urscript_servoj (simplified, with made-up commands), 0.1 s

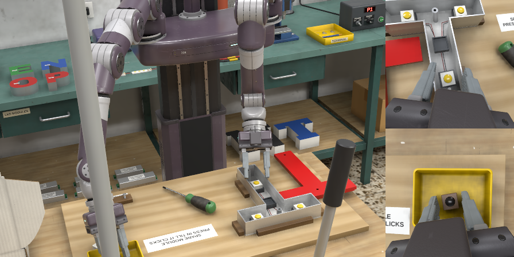R joints 32 99 -7 59 -110 -20 71, 568 -421 904, 47 9 -88, 19 -98 0, 42. L joints -29 51 67 72 9 -50 2, 402 26 940, 61 -21 -77, -33 -94 -1, 48. Torso joints 965. Base. Camera 1752 -547 1854, -85 25 -46, 30 95 -5
right: servoj([0.5589, 1.7341, -0.1271, 1.0322, -1.9126, -0.3532, 1.2417])
right: rq_move(142)
left: servoj([-0.5111, 0.8898, 1.1609, 1.2629, 0.1510, -0.8680, 0.0295])
left: rq_move(124)
set_torso([0.965])
set_base([0.000, 0.000, 0.0000])

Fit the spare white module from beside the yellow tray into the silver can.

right: servoj([0.5597, 1.6868, -0.1170, 1.0779, -1.8915, -0.3506, 1.2185])
left: servoj([-0.5021, 0.9018, 1.1574, 1.2519, 0.1300, -0.8599, 0.0429])
set_base([0.000, 0.000, -0.0001])
